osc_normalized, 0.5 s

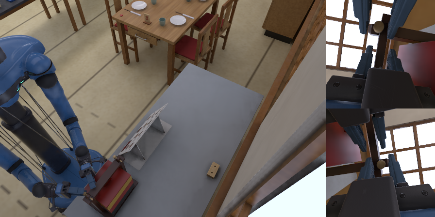R 578 -116 300, 87 50 0, 0 0 100, 32. L 603 -66 288, 86 -51 0, 0 0 -100, 32. Base. Camera 1114 -180 1531, -31 48 -82, 84 54 0

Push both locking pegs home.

[-0.097, -0.001, 0.000, 0.000, 0.000, 0.000, 0.32, -0.160, 0.032, 0.007, 0.000, 0.000, 0.000, 0.31, 0.000, 0.000, 0.000]
